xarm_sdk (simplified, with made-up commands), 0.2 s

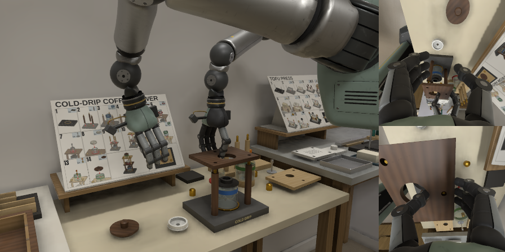R 461 18 196, -1 0 -100, 93 -38 -1, 49, tips 0 -35 145, 23 32 146, 0 32 147, -23 32 147. L 520 263 228, -10 -24 -96, 93 -38 0, 49, tips 0 34 145, 23 -33 146, 0 -33 147, -23 -32 147. Base. Camera -13 815 466, 58 -79 -20, -81 -59 -1
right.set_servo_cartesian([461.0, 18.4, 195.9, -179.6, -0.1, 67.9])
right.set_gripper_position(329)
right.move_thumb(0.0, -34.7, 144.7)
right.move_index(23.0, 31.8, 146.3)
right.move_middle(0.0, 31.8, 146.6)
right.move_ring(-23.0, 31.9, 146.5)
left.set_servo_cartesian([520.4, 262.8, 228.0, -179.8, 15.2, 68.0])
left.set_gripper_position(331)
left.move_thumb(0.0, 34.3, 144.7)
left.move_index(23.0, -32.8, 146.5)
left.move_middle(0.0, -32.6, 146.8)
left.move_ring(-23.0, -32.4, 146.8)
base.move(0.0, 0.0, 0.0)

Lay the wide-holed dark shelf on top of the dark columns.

right.set_servo_cartesian([461.1, 17.5, 191.1, -179.5, -0.2, 67.9])
right.set_gripper_position(231)
right.move_thumb(0.0, -12.6, 138.2)
right.move_index(23.0, 20.7, 144.3)
right.move_middle(0.0, 19.7, 143.9)
right.move_ring(-23.0, 19.7, 143.8)
left.set_servo_cartesian([520.5, 262.8, 228.0, -179.8, 15.3, 68.0])
left.set_gripper_position(336)
left.move_thumb(0.0, 34.9, 144.7)
left.move_middle(0.0, -32.9, 146.5)
left.move_ring(-23.0, -32.8, 146.9)
base.move(0.0, 0.2, 0.0)
